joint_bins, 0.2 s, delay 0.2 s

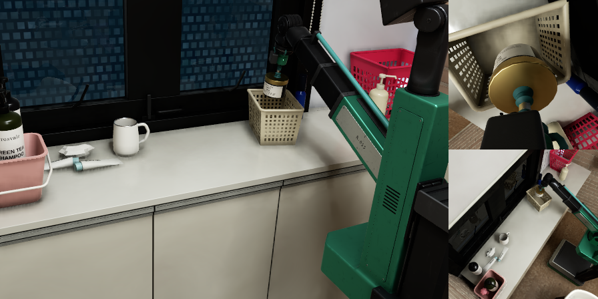R joints -1 116 111 111 0 -103 -71, 723 13 223, 22 1 -97, 93 -30 21, 0. Torso joints 685. Camera -759 999 752, 80 -43 -42, -45 -89 6

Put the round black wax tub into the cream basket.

129 118 124 124 129 132 127 0 128
